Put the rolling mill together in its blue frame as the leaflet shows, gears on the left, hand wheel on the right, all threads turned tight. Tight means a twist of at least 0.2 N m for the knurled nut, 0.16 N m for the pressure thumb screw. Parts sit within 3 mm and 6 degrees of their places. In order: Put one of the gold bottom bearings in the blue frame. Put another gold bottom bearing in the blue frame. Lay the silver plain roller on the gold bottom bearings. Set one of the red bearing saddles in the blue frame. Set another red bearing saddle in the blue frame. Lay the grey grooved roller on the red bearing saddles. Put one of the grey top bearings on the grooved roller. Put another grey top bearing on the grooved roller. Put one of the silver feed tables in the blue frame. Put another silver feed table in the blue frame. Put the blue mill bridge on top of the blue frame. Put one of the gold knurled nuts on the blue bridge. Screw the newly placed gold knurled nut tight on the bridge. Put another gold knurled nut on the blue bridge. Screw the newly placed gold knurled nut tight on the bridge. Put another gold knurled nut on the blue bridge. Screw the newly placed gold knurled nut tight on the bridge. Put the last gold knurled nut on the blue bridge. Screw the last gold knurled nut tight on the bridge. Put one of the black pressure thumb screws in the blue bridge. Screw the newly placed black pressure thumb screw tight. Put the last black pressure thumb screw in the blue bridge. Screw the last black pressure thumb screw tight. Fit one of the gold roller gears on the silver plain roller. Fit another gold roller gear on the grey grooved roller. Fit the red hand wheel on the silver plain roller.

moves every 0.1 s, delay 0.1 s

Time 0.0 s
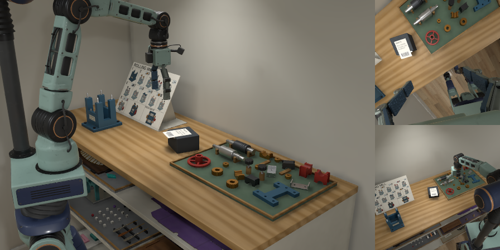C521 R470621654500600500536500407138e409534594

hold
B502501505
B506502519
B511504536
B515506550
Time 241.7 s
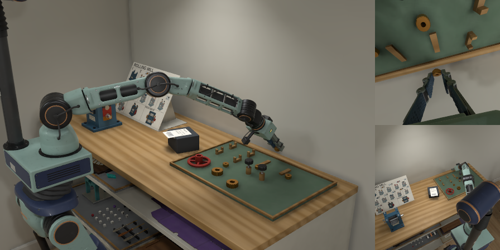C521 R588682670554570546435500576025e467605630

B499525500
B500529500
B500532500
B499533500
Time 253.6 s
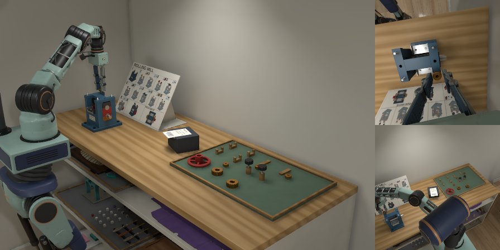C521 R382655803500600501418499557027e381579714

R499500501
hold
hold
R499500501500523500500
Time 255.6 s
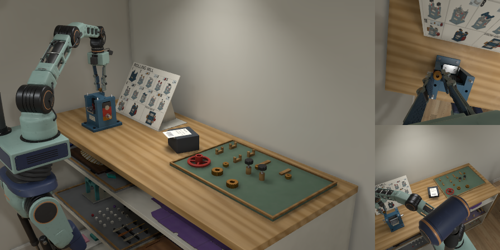C521 R383655803500600501588501452024e369576716

R499500500501555500500
R499500500501555500500
R500500500500555500500
R500500500500554501500
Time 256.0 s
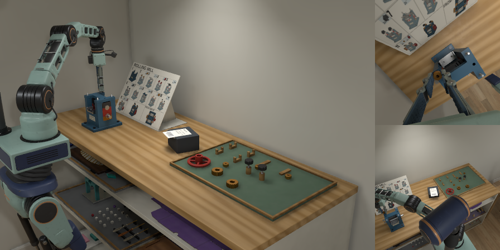C521 R382655803500600501512501401024e364576717

R500500500501555501500
R499500500501555500500
R499500500500555500500
R500500500500555500500
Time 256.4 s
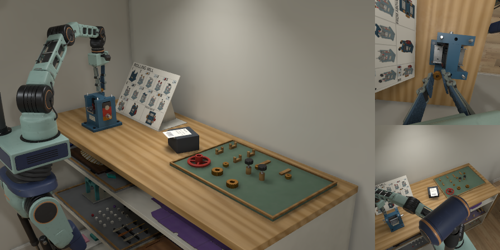C521 R382655803500600501434501425024e361577717

R500500500500550500510
R500500500500532500508
hold
hold
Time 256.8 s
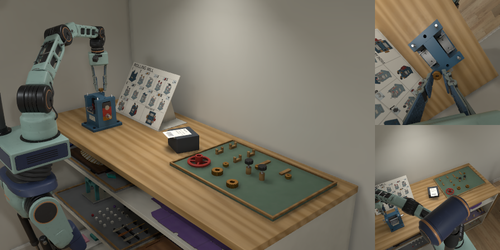C521 R382655803500600501404500474032e359577718

R501500500500496500500
R500500500500477500500
R500500500500456499500
R500499500500446499500
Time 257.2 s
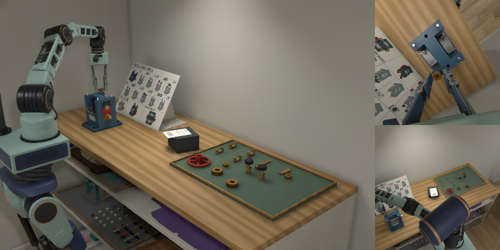C521 R382656803500600501412500453033e361577717

R500500500500445500500
R500500500499445500500
R500500500499444500500
R500500500500445500500
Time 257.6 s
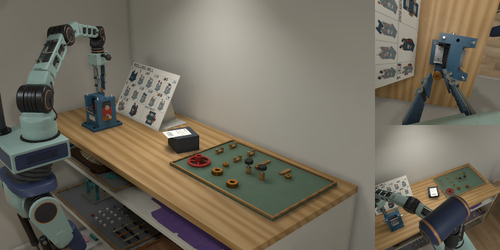C521 R382655803500600501477501403032e364576717

R500501500500445500500
R500500500500445500500
R499500500500445500500
R500500500500445499500
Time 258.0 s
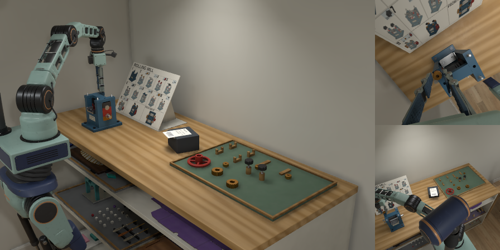C521 R382655803500600501548501412033e367576716

R500500500500445499500
R500500500500446500500
R500500500499445500500
R500500500499445500500
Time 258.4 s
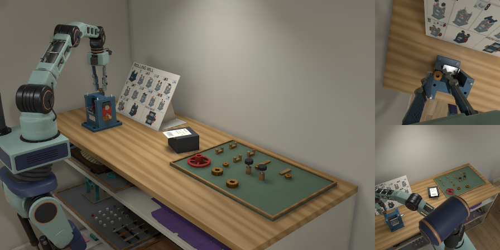C521 R382655803500600502597500477033e370576715

R499500500500445500500
R500500500500445500500
R500500500500445499500
R500501500500445499500
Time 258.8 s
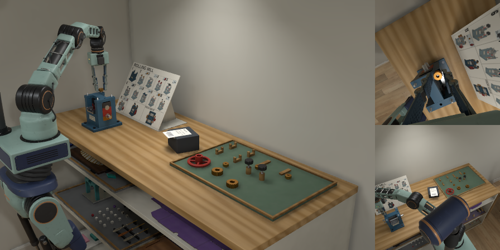C521 R382655803500600501576499565033e374577715

R500500500500445500500
R500500500500445500500
R500500501500445500500
R500500500500445500500
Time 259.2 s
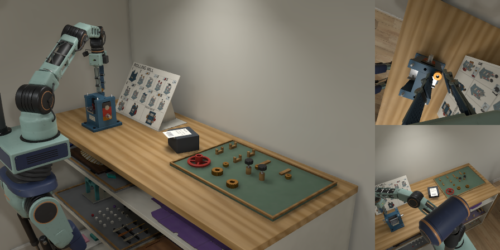C521 R382655803500600501502499600032e378578715

R501500500500445499500
R500500500500445499500
R499500500500449500481
R500500500500468500500
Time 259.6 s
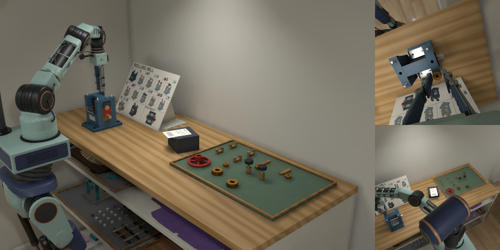C521 R382655803500600501428500569033e381579715

R500500500500489500500
hold
hold
hold
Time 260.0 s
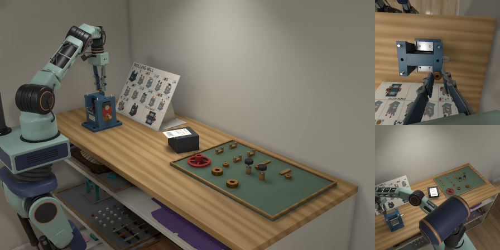C521 R383655803500600501416500554025e381579715

R499500501500523500500
R499500501500546500500
R499500500501555500500
R499500500501556500500
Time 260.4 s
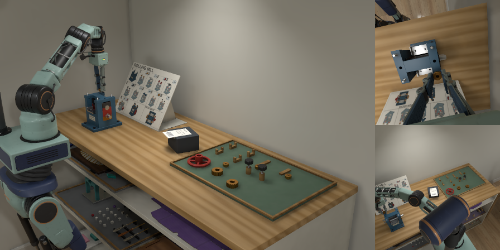C521 R383655803500600501448500585024e379578715

R499500500500555501500
R499500500500555501500
R499500500500555501500
R500500500500555500500
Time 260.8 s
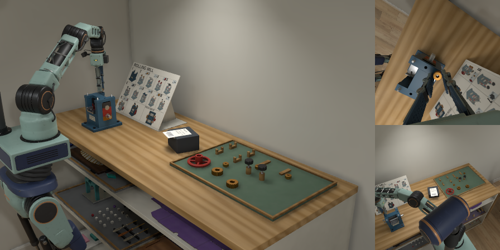C521 R382655803500600501519499598024e376577715

R500500500500555500500
R500500500500555500500
R500500500500555500500
R500500500500554500500
